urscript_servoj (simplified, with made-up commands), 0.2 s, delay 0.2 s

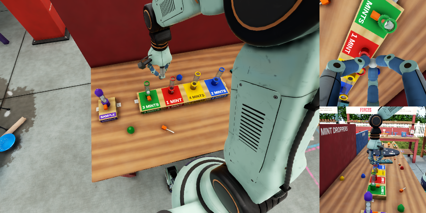R joints -12 17 105 -3 52 14, 447 89 191, -1 -1 -100, 100 -2 -1, 12, tips 0 -14 146, 12 7 145, -11 7 146. Torso joints 292. Base. Head -14 62. Camera 34 194 685, 45 -11 -88, -24 -97 0
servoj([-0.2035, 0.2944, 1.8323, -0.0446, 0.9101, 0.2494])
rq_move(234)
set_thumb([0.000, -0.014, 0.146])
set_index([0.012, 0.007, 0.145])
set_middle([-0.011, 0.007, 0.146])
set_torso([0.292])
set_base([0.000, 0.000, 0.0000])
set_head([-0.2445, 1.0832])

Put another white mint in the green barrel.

servoj([-0.3304, 0.3679, 1.7965, -0.0517, 0.8746, 0.3811])
rq_move(255)
set_thumb([0.000, -0.008, 0.143])
set_index([0.005, 0.003, 0.141])
set_middle([-0.003, 0.000, 0.141])
set_base([0.000, 0.000, 0.0001])
set_head([-0.2421, 1.0835])
